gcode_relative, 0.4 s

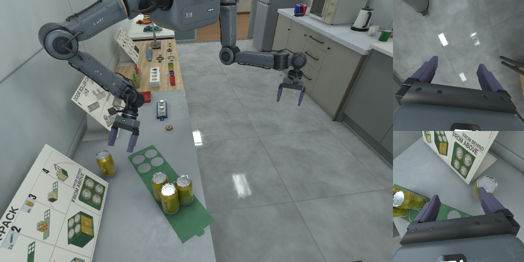R 133 -530 164, 25 -64 -72, -94 -35 -2, 91. L 466 266 170, 9 -14 -99, -96 -29 -5, 94. Base. Camera 843 -756 784, -57 53 -63, 70 72 -2

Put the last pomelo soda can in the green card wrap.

T1 G91 G1 X-66.4 Y-18.6 Z-3.3 A1.5 B0.9 C-5.6 S94.0
